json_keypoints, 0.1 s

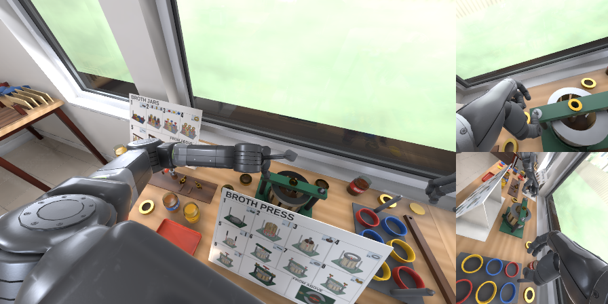R 473 -375 292, 0 0 -100, 21 98 0, 31, tips 15 23 124, 23 69 125, 7 70 125, -10 40 66, -21 39 59. L 445 65 196, 13 -32 -94, -96 -29 -3, 21, tips 17 -22 106, 17 -72 107, 6 -44 73, -10 -41 62, -21 -39 58. Base. Head 27 48. Camera 62 35 686, 59 31 -75, 46 -89 0
{"right": {"points": [472.7, -375.6, 412.3, 467.2, -400.3, 292.2, 478.1, -350.3, 292.3], "thumb": [14.7, 23.5, 124.0], "index": [23.5, 69.4, 125.2], "middle": [6.7, 70.0, 124.8], "ring": [-9.8, 40.3, 65.8], "little": [-21.4, 38.9, 59.4]}, "left": {"points": [430.3, 103.6, 308.2, 425.9, 59.2, 194.9, 464.9, 70.9, 196.2], "thumb": [16.8, -21.9, 106.3], "index": [16.9, -71.5, 107.5], "middle": [6.4, -43.8, 73.1], "ring": [-9.7, -41.1, 62.2], "little": [-21.4, -39.1, 58.1]}, "base": [0.0, 0.0, 0.000], "head": [0.474, 0.839]}

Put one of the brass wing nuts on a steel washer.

{"right": {"points": [473.3, -376.7, 411.8, 467.9, -401.0, 291.7, 478.7, -351.4, 291.9], "thumb": [14.9, 23.5, 123.9], "index": [23.4, 69.1, 125.3], "little": [-20.9, 38.9, 59.2]}, "left": {"points": [441.3, 75.8, 325.7, 426.2, 58.9, 206.1, 465.1, 70.4, 206.4], "thumb": [17.4, -21.4, 106.1], "index": [16.9, -71.6, 107.4], "middle": [6.4, -43.7, 73.7], "ring": [-9.7, -41.2, 63.1], "little": [-21.3, -39.1, 59.2]}, "base": [0.1, 0.1, 0.000]}
